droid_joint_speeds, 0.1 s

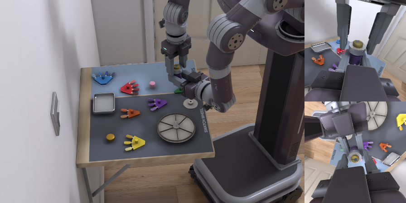R joints -29 24 42 87 1 27 -75, 390 -3 177, -1 0 -100, 97 23 -1, 48. L joints 3 63 46 81 -76 -85 -10, 389 -9 134, 27 -95 -13, -96 -27 0, 33. Torso joints 826. Base. Camera 990 1103 1244, -30 -65 -70, -90 44 -3

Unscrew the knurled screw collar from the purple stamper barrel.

[-0.03, 0.00, -0.01, 0.01, -0.09, -0.01, 2.07, 0.49, 0.00, 0.00, 0.00, 0.00, 0.00, 0.00, 0.00, 1.00, 0.000, 0.000, 0.000, 0.00]
